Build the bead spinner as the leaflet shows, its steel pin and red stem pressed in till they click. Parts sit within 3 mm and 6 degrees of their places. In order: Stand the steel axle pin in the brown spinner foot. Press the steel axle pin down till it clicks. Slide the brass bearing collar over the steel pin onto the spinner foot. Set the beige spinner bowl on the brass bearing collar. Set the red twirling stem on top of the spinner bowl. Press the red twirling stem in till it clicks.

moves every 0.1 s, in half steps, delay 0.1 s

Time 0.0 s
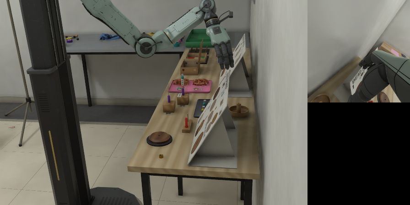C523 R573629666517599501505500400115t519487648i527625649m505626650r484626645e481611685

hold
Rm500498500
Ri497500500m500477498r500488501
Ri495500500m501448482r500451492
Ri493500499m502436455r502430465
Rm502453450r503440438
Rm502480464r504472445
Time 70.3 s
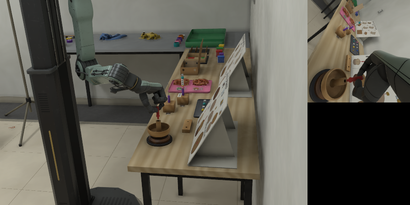C523 R494670628540590480563490577001t522540628i525567631m508554578r487551569e410634684

hold
R498506500
R498514500
R500514500
R502508500
R502508500
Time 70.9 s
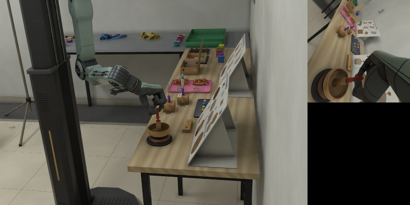C523 R493673628540590480563490577001t522540628i525567631m508554578r487551569e410634685

R500508500
R498506500
hold
hold
hold
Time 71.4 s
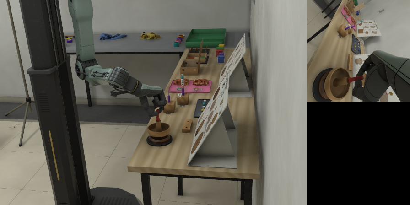C523 R493674628540590480563490577001t522540628i525567631m508554578r487551569e410634685

R500504500
R500508500t501503499i501497499
Rt500501500i500499500
R500502500t500499500i500501500
R500502500
R500500500t500499500
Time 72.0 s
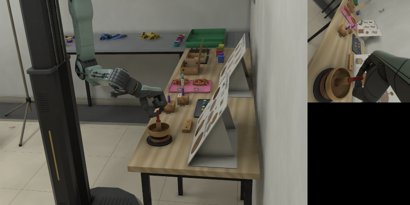C523 R493675628540590480563490577002t522539629i525567631m508554578r487551569e410634685

R500490500t500499500i500501500
R500480500t500497500i499503500
R500476498t500493500i499509499m500499503r500499503
R496474494t500492500i498511499m500499507r500499506
R489480483t500495500i499508500m500500507r500498507
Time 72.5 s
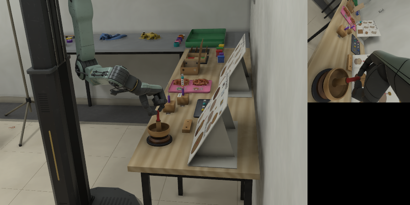C523 R493672628540590480563490577008t522536629i524572631m508553579r487550570e410634685

R482488477t500499500m500500507r500499506
R484500479t500502500i500501500m500500505r500499504
R491508487r500500503
R496512494
R500516498
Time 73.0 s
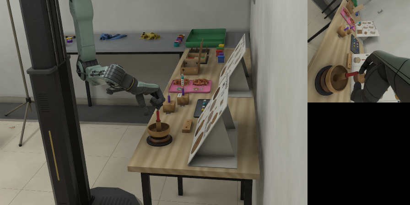C523 R490670623540590480562490577015t522532629i523580630m508552589r487548579e412634683

R500518500m500500501
R500522500
R500526500i499502503
R500530500i499502505
R500534502i499503506
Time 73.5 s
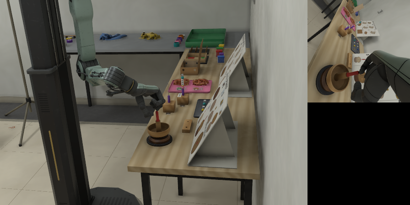C523 R490671623541589480562489577013t522533629i524578626m508552590r487549579e412634683

R500536502i498504508
R500526500
R500514500i498506510
R502500500i498507510
R506492502i498507509
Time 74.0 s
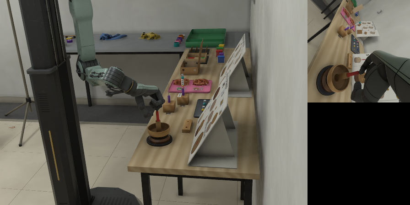C523 R490671623540589481562488577013t522533629i524578628m508552590r487549579e412634682

R515492513
R520498526
R518512525i499503501
R513526517i500503500
R507538511i500503500
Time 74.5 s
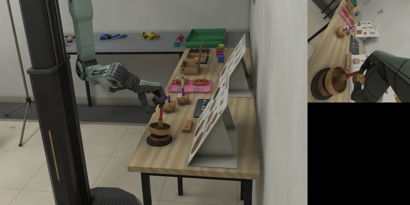C523 R493669627540589480563489577015t522533629i522581634m508552590r487549579e411634684

R504546506t500501500i500498501
R504544504t500504500i500498503
Rt500504500i500495500
Rt500504500i501493498
Rt500504500i501494499
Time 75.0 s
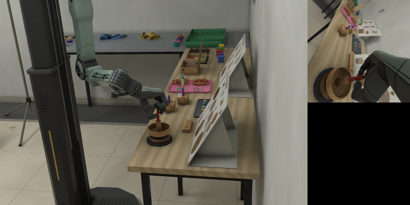C523 R494676628539590480562490577009t522536629i524574632m508552590r487549580e410634685

Ri500495500
Ri500495500
Rt500502500i500495500
Rt500499499i500499499
Rt501502498i501498498m500500498r500500498
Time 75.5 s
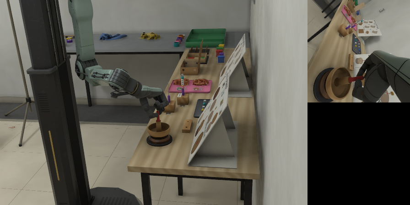C523 R494676628540590480563490577001t522539629i524567631m508552590r487549580e410634685

Rt501503498m500499496r500500496
R500498500t501504499i501497499
R500494500i500497499m500500496r500500496
R500492500t500504499m500500496r500500497
R500492500i500496499m500500496r500500497
